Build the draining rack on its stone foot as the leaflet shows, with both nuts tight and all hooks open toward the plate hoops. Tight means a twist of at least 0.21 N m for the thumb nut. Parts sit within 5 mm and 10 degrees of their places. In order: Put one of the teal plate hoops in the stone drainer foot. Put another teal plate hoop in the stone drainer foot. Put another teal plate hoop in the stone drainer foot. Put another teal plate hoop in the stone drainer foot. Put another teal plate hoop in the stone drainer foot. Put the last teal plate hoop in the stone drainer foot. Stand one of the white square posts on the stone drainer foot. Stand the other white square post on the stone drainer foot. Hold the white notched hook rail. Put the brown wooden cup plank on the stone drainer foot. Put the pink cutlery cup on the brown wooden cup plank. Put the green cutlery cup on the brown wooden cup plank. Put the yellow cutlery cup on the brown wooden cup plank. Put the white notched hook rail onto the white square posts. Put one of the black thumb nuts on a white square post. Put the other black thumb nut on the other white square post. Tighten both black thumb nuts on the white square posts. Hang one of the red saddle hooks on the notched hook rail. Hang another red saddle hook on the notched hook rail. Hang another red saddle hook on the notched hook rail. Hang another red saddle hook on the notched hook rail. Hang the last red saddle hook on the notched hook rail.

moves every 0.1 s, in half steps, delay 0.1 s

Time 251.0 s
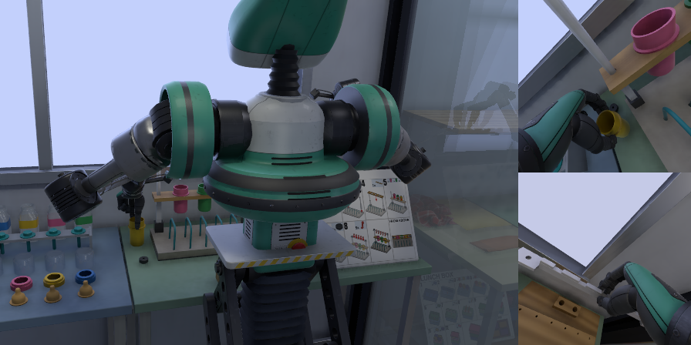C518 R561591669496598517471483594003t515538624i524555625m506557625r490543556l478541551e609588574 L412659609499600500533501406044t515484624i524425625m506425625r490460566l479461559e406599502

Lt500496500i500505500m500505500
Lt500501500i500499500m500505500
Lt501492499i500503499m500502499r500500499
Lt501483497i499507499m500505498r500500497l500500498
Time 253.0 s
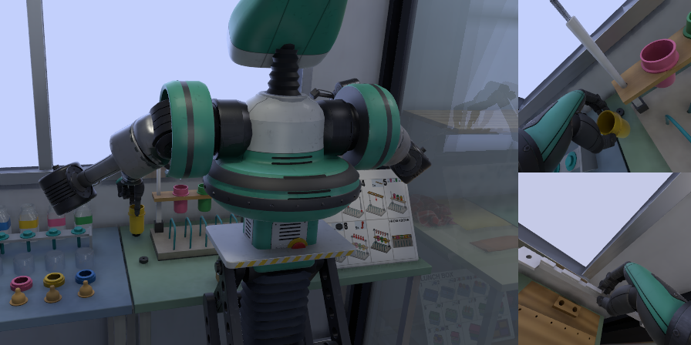C518 R561591669496598517471483594003t515538624i524555625m506556625r490543556l478541551e609588574 L413648608499600500533501406039t515482624i524427625m507428625r490458556l478459551e403595502

hold
hold
L503490490
L505476481
L512452464
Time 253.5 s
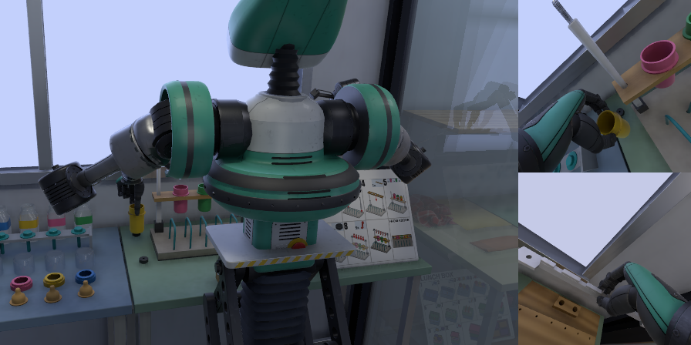C518 R561591669496598517471483594003t515538624i524555625m506556625r490543556l478541551e609588574 L413647608499600500533501406039t515482624i524427625m507428625r490458556l478459551e403594501

L516434448
L519418439t501483497r500499500l500499500
L523412438t501481496i499510498m499509497
L531414454t501479496i499511498m499510497
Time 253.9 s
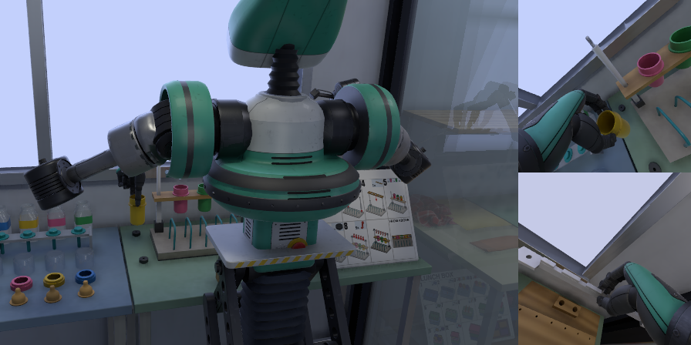C518 R561591669496598517471483594003t515538624i524555625m506556625r490543556l478541551e609588574 L417632597499600501534501406039t515482624i524427625m506428625r490458556l478458551e397586491

L539422479t501478495i499512498
L551434518498502499500m500510497
L561444550
L568450570t502481496i499510498m500509497
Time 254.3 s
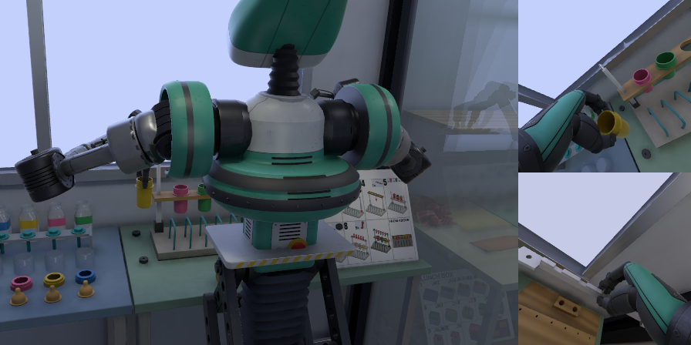C518 R561591668496598517471483594003t515538624i524555625m506556625r490543556l478541551e609588574 L424618594499600501533501406039t515482624i524427625m506428625r490457556l478458551e397585494

L572452579t501484497i499508498m500507498e546514614
L573454584e552502613
L573456582t501483497i499509498e558494607
L574462578t502481496i498510498m500509497e561488597
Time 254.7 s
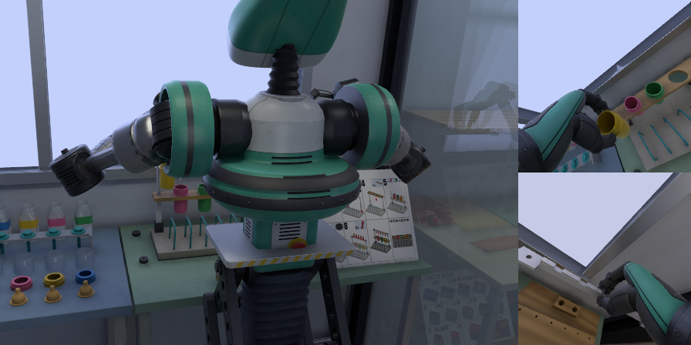C518 R561591669496598517471483594003t515538624i524555625m506556625r490543556l478541551e609588574 L439608611499600500533500406039t515482624i524427625m506428625r490457556l478458551e406588518

L577470575t502479496i498511498m500510497
L586490567t502477495i498512498
L593508556
L597526549502500499500
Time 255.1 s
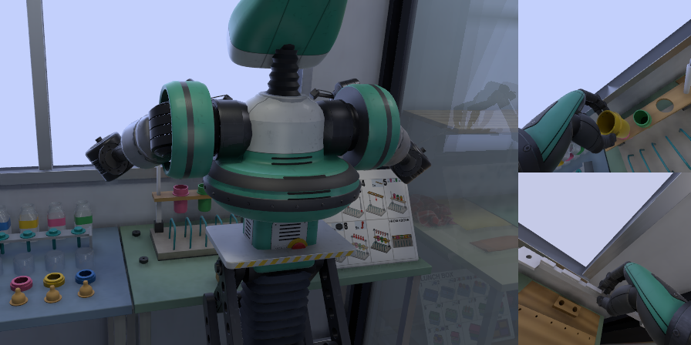C518 R561591669496598517471483594003t515538624i524555625m506556625r490543556l478541551e609588574 L458603629498600500533500406039t515482624i524427625m506428625r490457556l478458551e424585541

L596538542
L588544536
L573544530
L549542519
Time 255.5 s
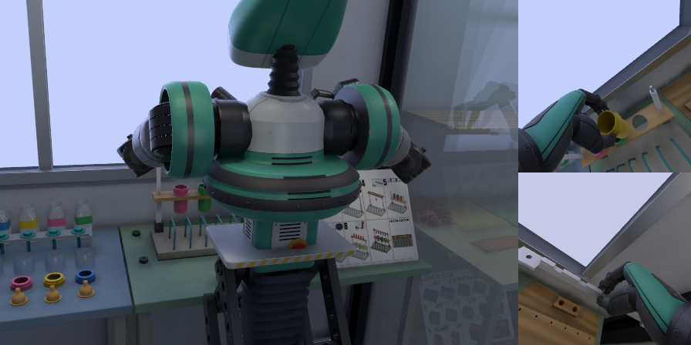C518 R561591669496598517471483594003t515538624i524555625m506556625r490543556l478541551e609588574 L477610638498600500533501406039t515482624i524427626m506428625r490457556l478458551e438586549

L527538509
L510528503
L502518501t501484497i499509498m500507498
L500508500
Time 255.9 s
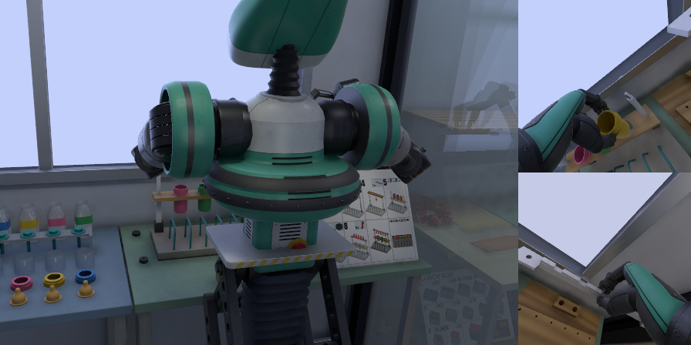C518 R561591669496598517471483594003t515538624i524555625m506556625r490543556l478541551e609588574 L482617640498600501533501406039t515482624i524427626m506428625r490457556l478458551e441588549

hold
hold
hold
hold
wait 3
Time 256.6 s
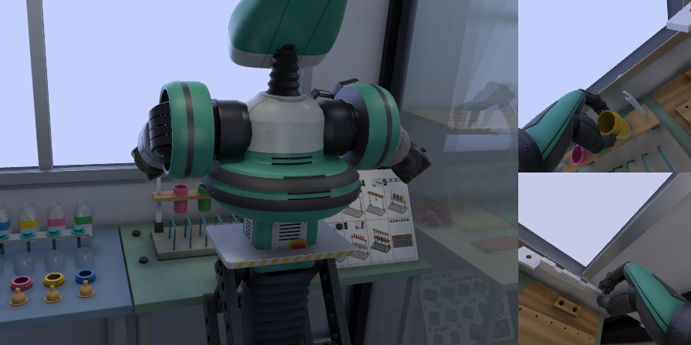C518 R561591669496598517471483594003t515538624i524555625m506556625r490543556l478541551e609588574 L482618641499600501533501406039t515482624i524427625m506428625r490457556l478458551e441588549

hold
L498504499501500498500
L498508499501500496500e493500496
L496512499e492500498
L496510499501500498500
L496512499
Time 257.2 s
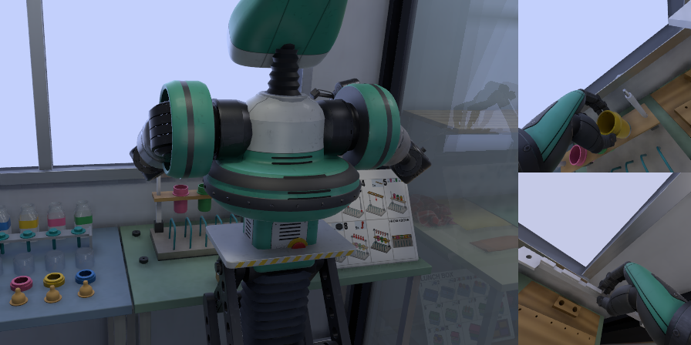C518 R561591669496598517471483594003t515538624i524555625m506556625r490543556l478541551e609588574 L481620641500600502533501406039t515482624i524427625m506428625r490457556l478458551e440589548

L498510501
L498512501
L500510500
L502508499
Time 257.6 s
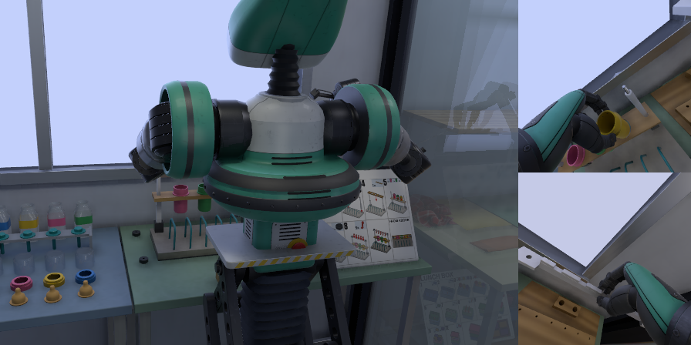C518 R561591669496598517471483594003t515538624i524555625m506556625r490543556l478541551e609588574 L481622641501600501533501406039t515482624i524427625m506428625r490457556l478458551e440590547

L502508499
hold
hold
hold
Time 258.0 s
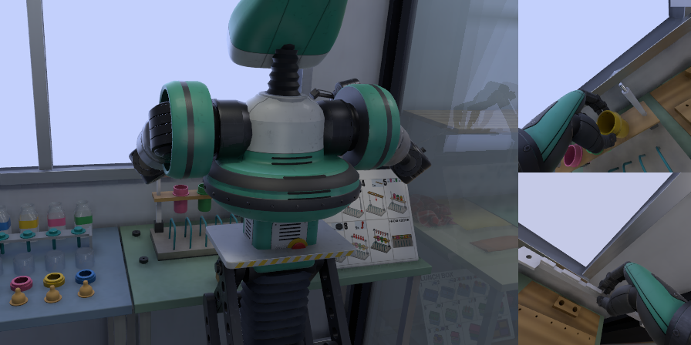C518 R561591669496598517471483594003t515538624i524555625m506556625r490543556l478541551e609588574 L481624641501600501533501406039t515482624i524427625m506428625r490457556l478458551e440590547

L499504498
L499512498
L501522498
L500530500
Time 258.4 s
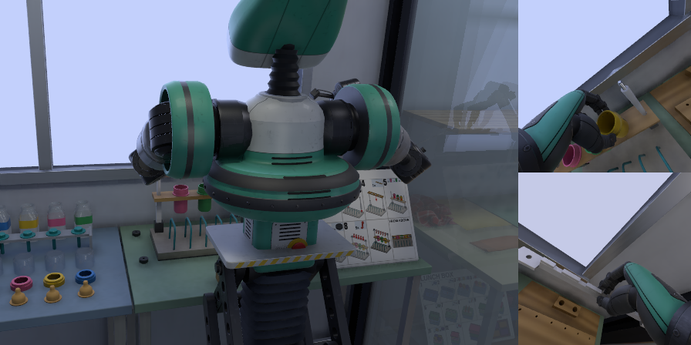C518 R561591669496598517471483594003t515538624i524555625m506556625r490543556l478541551e609588574 L481626641501600501533501406039t515482624i524427625m506428625r490457556l478458551e440591547

L500536500
L500536500
L502530499
L501526498
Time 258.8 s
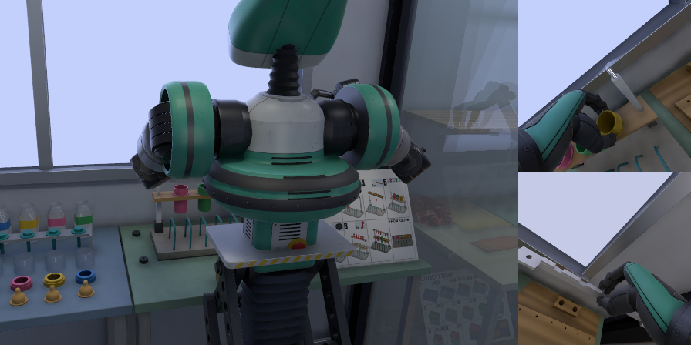C518 R561591669496598517471483594003t515538624i524555625m506556625r490543556l478541551e609588574 L481633641501600501533501406039t515482624i524427625m506428625r490457556l478458551e441593546

L501516498
L500508500
L500504500
hold
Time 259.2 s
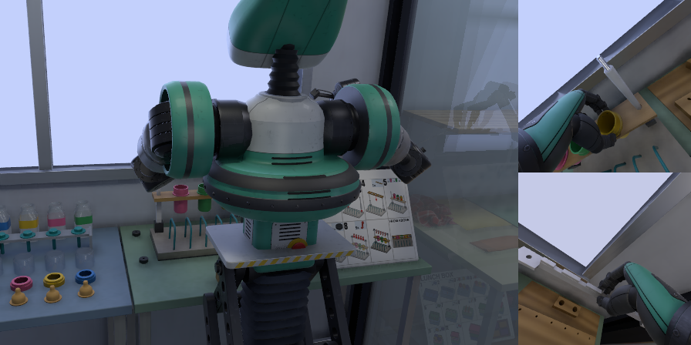C518 R561591669496598517471483594003t515538624i524555625m506556625r490543556l478541551e609588574 L481636641501600501533501406039t515482624i524427625m506428625r490457556l478458551e442595545

hold
Lt500488498i500507499m500505499
Lt500496500i500502500m500502500
Lt500501500i500499500m500499500
Lt500501500i499499500m500499500
Lt500501500i500498500m500498500
Lt500502500i500498500m500498500
Lt500505500i500494500m500493500r500501501l500501501
Lt500510500i500489500m500488500r500503503l500500503
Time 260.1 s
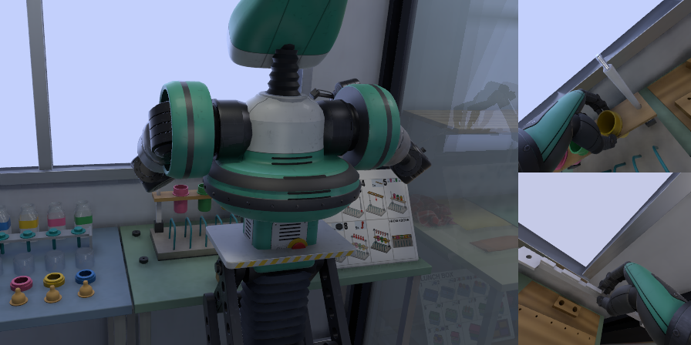C518 R561591669496598517471483594003t515538624i524555625m506556625r490543556l478541551e609588574 L481637641501600501533501406045t515485624i524425626m506425625r490457556l478458551e442595545

Lt500507500r500502506l500501504
Lr500501504l501502506
Lr500500503
Lr500500502l500500502
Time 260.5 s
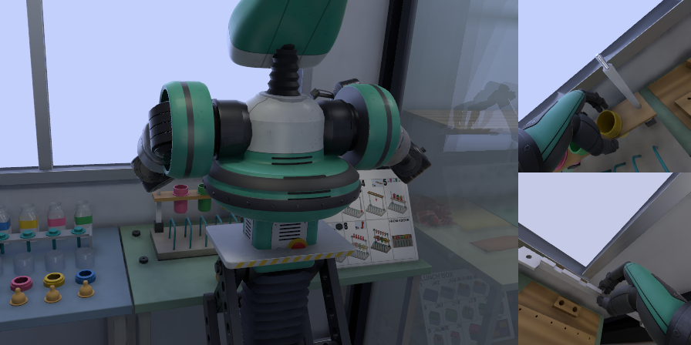C518 R561591669496598517471483594003t515538624i524555625m506556625r490543556l478541551e609588574 L481637641501600501533501406064t515493624i524414626m506414625r490460561l478459555e442595545

Lr500500502l500500502
Lr500500502
Lr500500502
Lr500500502l501501501
hold
L501498498
L501490498
